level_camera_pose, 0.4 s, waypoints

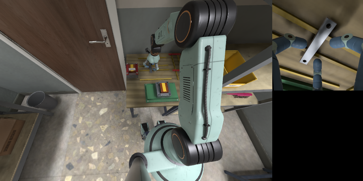R 131 625 513, 0 100 0, 100 0 6, 47, tips 0 -30 133, 28 16 133, -28 16 133. Base. Camera 1492, 0 91 42, 100 0 0
R533656378500600500600500506047t500500500i500500500m500500500 B500500500

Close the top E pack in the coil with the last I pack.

R533647378503600496598498519131t500456514i538522513m462522513
